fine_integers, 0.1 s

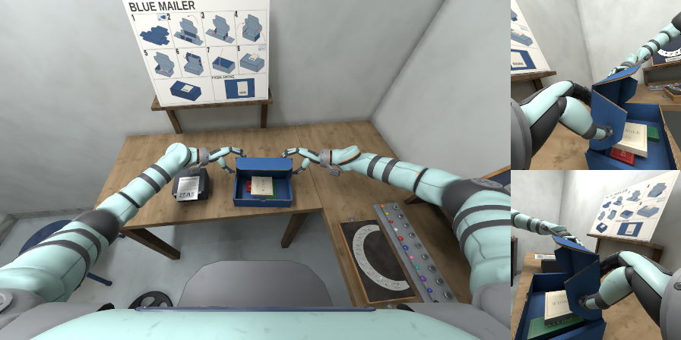R 484 -118 137, -20 71 -68, 66 61 44, 46, tips 13 9 104, 18 68 105, 3 68 105. L 487 59 137, -22 -70 -68, -64 63 -44, 46, tips 12 -10 104, 17 -69 105, 3 -68 105. Base. Head 0 52. Camera 84 0 661, 59 0 -81, 0 -100 0
48448,-11794,13741,-8165,-23853,-9111,4636,1270,927,10430,1784,6849,10538,349,6796,10506,48749,5884,13745,7733,-23918,9032,4613,1211,-959,10430,1726,-6850,10521,337,-6815,10548,0,0,0,8,9064

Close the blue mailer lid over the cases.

47515,-11794,13196,-7423,-24478,-9993,4360,1270,1227,10430,1824,6827,10537,355,6724,10489,47898,5842,13200,6765,-24582,9813,4360,1320,-1083,10431,1826,-6745,10521,335,-6841,10541,-7,0,1,5,9065
